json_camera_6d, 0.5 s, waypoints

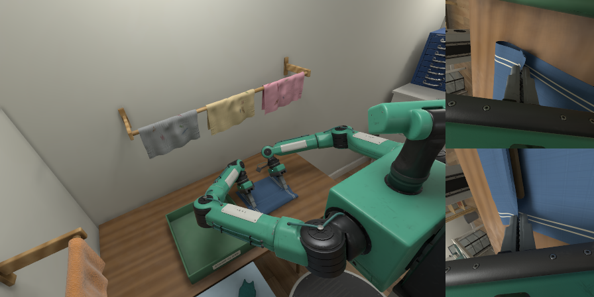R 333 207 1191, 41 91 -10, -24 21 95, 2. L 155 287 1128, 42 90 -10, -24 21 95, 2. Base. Camera 1730, -13 -79 -60
{"right": {"position": [0.333, 0.207, 1.191], "rotation": [-0.880, 0.363, -0.305, -0.241, 0.210, 0.947], "gripper": 0.002}, "left": {"position": [0.155, 0.287, 1.128], "rotation": [-0.877, 0.373, -0.303, -0.236, 0.214, 0.948], "gripper": 0.002}, "base": [0.000, 0.000, 0.000]}

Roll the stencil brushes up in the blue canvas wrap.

{"right": {"position": [0.332, 0.212, 1.198], "rotation": [-0.880, 0.364, -0.305, -0.262, 0.165, 0.951], "gripper": 0.003}, "left": {"position": [0.155, 0.292, 1.136], "rotation": [-0.877, 0.375, -0.300, -0.255, 0.164, 0.953], "gripper": 0.003}, "base": [0.000, 0.000, 0.000]}
